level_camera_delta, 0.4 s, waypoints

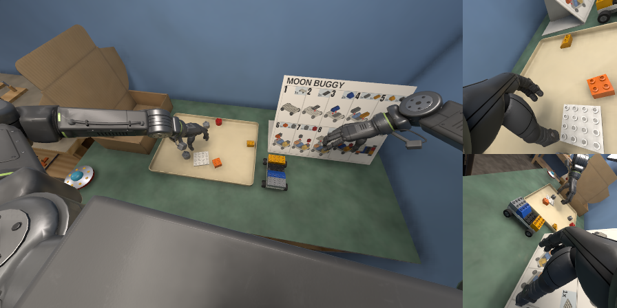R 374 448 291, 0 100 0, -99 0 12, 80, tips 13 -7 104, 18 85 106, 3 85 106, -11 86 102, -23 83 88. L -130 509 359, 1 100 -3, -67 -1 -74, 58, tips 13 -4 104, 20 -75 105, 5 -74 105, -8 -34 56, -18 -33 50. Camera 577, 0 86 52, 100 0 0

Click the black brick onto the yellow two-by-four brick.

R500500500500500500501t500500500i500501500m500500500r500500500l500502499 L371519569503487502499t500500500i500500500m500499500r500500500l500500500
